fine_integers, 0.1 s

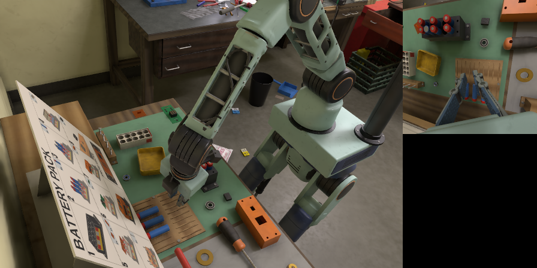R 504 16 83, -10 -27 -96, -30 93 -23, 20. Base. Camera 790 469 795, -44 -60 -67, -85 51 11
50430,1599,8306,4308,-29403,3882,2034,0,0,0

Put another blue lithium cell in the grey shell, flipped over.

52622,3700,7706,1785,-31564,1588,2034,-18,5,0
